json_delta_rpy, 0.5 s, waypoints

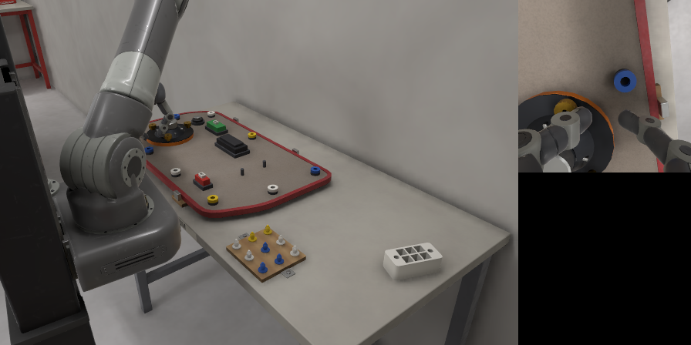R 309 562 940, 1 0 -100, -99 17 -1, 28, tips 0 -26 176, 30 125 157, 0 26 178, -30 123 159. Base. Camera -54 -757 1516, 44 76 -48, 86 -51 -2

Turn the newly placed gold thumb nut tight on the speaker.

{"arm": {"position": {"x": 34.2, "y": 6.9, "z": -2.6}, "rotation": {"roll": 0.2, "pitch": 0.4, "yaw": 1.1}, "grip": 0.20, "thumb": {"thumb_x": 0.0, "thumb_y": -1.3, "thumb_z": 0.2}, "index": {"index_x": 0.0, "index_y": -0.4, "index_z": 0.8}, "middle": {"middle_x": 0.0, "middle_y": -0.1, "middle_z": 0.1}, "ring": {"ring_x": 0.0, "ring_y": 1.9, "ring_z": -1.9}}, "base": {"forward": 0.0, "left": 0.0, "turn_left": 0.1}}
